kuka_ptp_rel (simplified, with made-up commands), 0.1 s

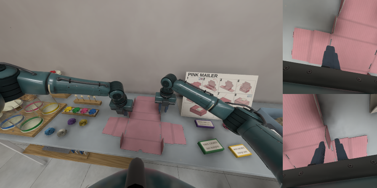R joints 64 30 -63 86 66 -100 60, 515 -153 86, 2 0 -100, -18 -98 -1, 26. L joints 101 26 -115 102 83 -62 68, 485 74 97, 23 -6 -97, -18 -98 2, 0. Torso joints 386. Base. Camera 115 -4 527, 79 -3 -61, -4 -100 0

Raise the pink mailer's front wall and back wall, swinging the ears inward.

R: PTP_REL {A1 0.13, A2 -0.33, A3 0.09, A4 -0.70, A5 0.49, A6 -0.35, A7 -0.54}
R: GRIP(33.0)
L: PTP_REL {A1 0.55, A2 1.66, A3 -0.54, A4 6.41, A5 -3.18, A6 -1.32, A7 5.31}
L: GRIP(0.2)
